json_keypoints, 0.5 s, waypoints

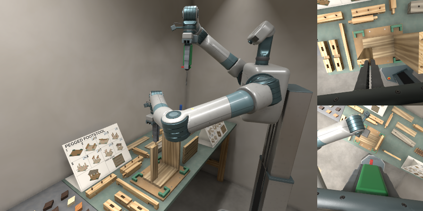R 439 100 726, 0 1 -100, -2 -100 -1, 42. L 586 187 304, 0 1 -100, -35 -94 -1, 6. Base. Camera 305 1106 823, 27 -91 -31, -96 -28 1
{"right": {"points": [437.9, 99.0, 846.4, 439.2, 130.8, 726.6, 437.8, 69.0, 726.1]}, "left": {"points": [586.1, 186.5, 424.4, 581.6, 175.0, 304.4, 590.7, 199.5, 304.5]}, "base": [0.0, 0.0, 0.000]}

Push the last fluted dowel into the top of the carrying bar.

{"right": {"points": [437.3, 98.9, 847.5, 438.5, 125.7, 727.8, 437.3, 74.2, 727.3]}, "left": {"points": [586.2, 186.8, 409.5, 582.9, 177.4, 289.5, 589.8, 196.2, 289.6]}, "base": [0.0, -0.1, 0.000]}
